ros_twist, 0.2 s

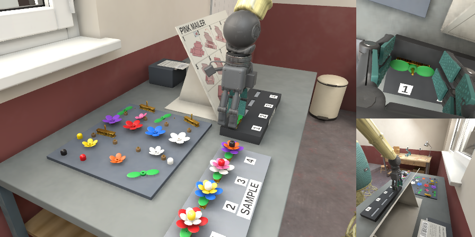R 548 -162 50, 0 0 -100, -32 -95 0, 69. Base. Camera 594 529 404, 13 -87 -48, -99 -16 1

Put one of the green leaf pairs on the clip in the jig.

twist: {linear: {x: 0.000, y: 0.002, z: -0.006}, angular: {x: 0.00, y: 0.00, z: 0.00}}
gripper: {position: 0.068}
cmd_vel: {linear: {x: 0.000, y: 0.000}, angular: {z: 0.00}}
